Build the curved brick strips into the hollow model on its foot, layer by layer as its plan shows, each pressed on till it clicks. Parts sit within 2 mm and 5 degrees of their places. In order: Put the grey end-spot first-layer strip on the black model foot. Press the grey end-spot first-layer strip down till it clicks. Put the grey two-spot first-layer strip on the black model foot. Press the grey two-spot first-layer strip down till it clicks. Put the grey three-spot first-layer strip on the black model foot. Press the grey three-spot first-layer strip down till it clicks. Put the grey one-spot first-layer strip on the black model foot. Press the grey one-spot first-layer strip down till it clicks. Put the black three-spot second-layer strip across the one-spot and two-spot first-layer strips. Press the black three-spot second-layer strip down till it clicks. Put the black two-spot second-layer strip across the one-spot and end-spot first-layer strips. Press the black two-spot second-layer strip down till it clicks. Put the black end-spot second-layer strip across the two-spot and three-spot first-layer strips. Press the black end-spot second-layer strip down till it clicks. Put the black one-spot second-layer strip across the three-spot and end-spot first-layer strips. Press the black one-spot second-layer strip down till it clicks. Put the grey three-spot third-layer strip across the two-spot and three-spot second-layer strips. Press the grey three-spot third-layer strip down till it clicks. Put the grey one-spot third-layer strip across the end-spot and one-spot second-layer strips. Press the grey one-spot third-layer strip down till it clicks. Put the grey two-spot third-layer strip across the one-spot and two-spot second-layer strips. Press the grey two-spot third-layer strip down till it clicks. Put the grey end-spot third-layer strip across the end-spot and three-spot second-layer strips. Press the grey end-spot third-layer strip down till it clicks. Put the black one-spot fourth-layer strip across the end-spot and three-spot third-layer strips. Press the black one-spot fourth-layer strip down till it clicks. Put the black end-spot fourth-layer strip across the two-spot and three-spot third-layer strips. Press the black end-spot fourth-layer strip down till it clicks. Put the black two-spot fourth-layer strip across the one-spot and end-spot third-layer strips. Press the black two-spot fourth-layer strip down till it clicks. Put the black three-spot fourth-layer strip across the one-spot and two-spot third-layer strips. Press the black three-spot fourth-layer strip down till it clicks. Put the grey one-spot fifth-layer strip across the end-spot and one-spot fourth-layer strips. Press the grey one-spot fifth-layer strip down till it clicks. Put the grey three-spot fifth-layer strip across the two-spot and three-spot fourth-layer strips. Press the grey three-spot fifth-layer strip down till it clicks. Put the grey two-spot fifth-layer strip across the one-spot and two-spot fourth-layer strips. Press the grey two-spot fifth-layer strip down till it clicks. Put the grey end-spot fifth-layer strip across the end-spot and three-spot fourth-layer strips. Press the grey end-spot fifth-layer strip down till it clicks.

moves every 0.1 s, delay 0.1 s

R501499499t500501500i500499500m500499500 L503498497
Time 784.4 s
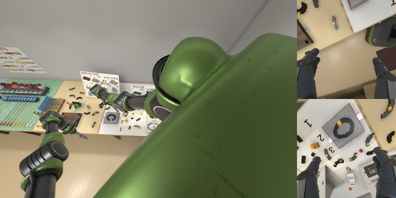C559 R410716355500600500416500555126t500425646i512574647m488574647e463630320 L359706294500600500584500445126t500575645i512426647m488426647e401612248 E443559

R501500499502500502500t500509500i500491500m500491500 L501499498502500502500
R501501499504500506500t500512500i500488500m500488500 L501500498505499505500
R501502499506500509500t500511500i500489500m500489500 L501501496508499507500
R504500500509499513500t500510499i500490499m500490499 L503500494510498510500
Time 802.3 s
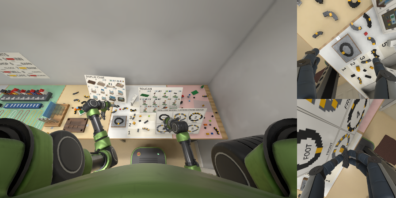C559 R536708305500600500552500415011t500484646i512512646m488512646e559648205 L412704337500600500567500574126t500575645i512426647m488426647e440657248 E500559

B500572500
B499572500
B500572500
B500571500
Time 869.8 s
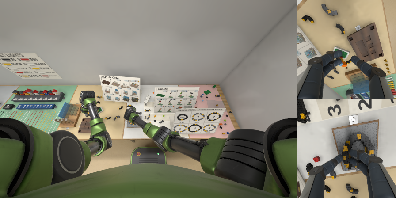C559 R461740339500600498492498400013t500484646i512515647m488514647e519646272 L375705337491599513443505418022t500520646i512481647m488481647e430653268 E500559

hold
R501500499
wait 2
Rt500504499i500497500m500497499
Rt500501500i500499500m500499500
Rt500499500i500501500m500501500
Rt500498500i500502500m500502500
Rt500497500i500504500m500504500
Rt500496500m500504500
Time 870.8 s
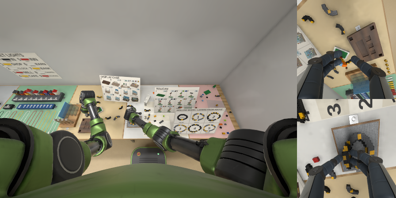C559 R461740339500600498492498400016t500482646i512516647m488515647e519646272 L375705337491599513443505418022t500520646i512481647m488481647e430653268 E500559

Rt500498500m500505500
Rm500503500
R501498499i500500499m500501499
R501497499
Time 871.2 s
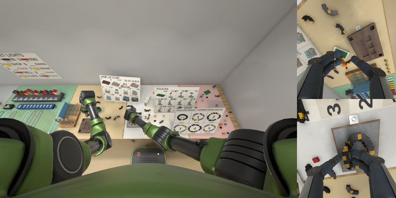C559 R461741339500600498492498400023t500479646i512520647m488520647e519646272 L375705337491599513443505418022t500520646i512481647m488481647e430653268 E500559

R501495499
R501492499
R501490499
R501491501
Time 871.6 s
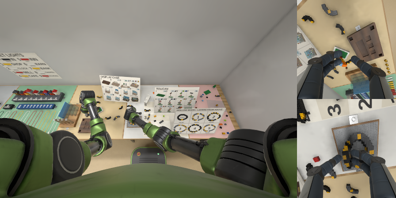C559 R461739339500600498492498400023t500479646i512519647m488519646e520646272 L375705337491599513443505418022t500520646i512481647m488481647e430653268 E500559

R501494502
hold
hold
hold
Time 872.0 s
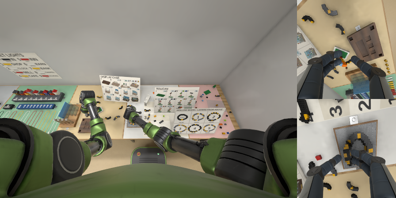C559 R461737340500600498492498400023t500479646i512519646m488519646e520647272 L375705337491599513443505418022t500520646i512481647m488481647e430653268 E500559

hold
R501499504
R501499508
R501500510
R501501508
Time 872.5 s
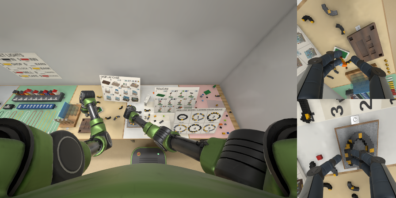C559 R461737341500600498492498400023t500479646i512519646m488519646e520646273 L375705337491599513443505418022t500520646i512481647m488481647e430653268 E500559

R501503504
R501506501
R500509500
R500511499
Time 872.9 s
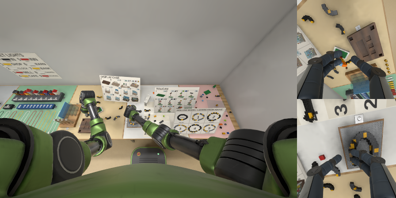C559 R461738343500600498492498400023t500479646i512519646m488519646e518645275 L375705337491599513443505418022t500520646i512481647m488481647e430653267 E500559

R501513499m500500501
R501515499500500500500
R501514499i500500502
hold
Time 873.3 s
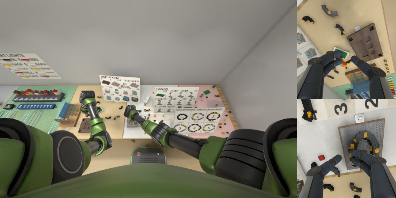C559 R460739345500600497492497400023t500479646i512519645m488519645e515643278 L375704338491599513443506418022t500520646i512481647m488481647e429653269 E500559

R502508499i500500503m500500503
R502502499
R502497498
R501495497i500501503m500501503
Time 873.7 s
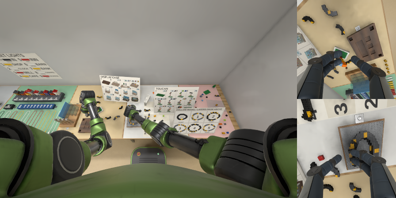C559 R460739345500600496493496400022t500479646i512519646m488519646e516643278 L375704338491599513443506418022t500520646i512481647m488481647e429653269 E500559

R501494491
R502495486
R502496487i500500499m500500499
Ri500499498
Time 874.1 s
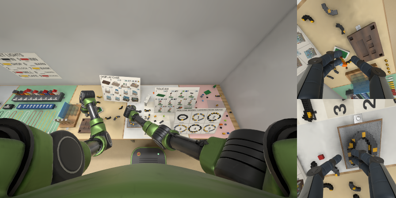C559 R461737341500600497492497400023t500479646i512520649m488520649e519645273 L375705337491599513443505418022t500520646i512481647m488481647e431653267 E500559

R501498497m500499498
Rm500500499
hold
hold
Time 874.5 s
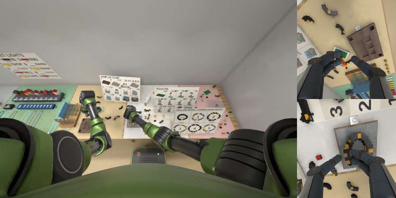C559 R461737340500600498492498400022t500479646i512519647m488519647e520646272 L375704337491599513443505418022t500520646i512481647m488481647e430653268 E500559

R501487499500502500500 L508503504499507501500t500501500m500499500
R501473498500505500500 L517508509498514501500
R502454498500511499500 L528515517496525501500
R505442497499517499500 L536520522495532501500
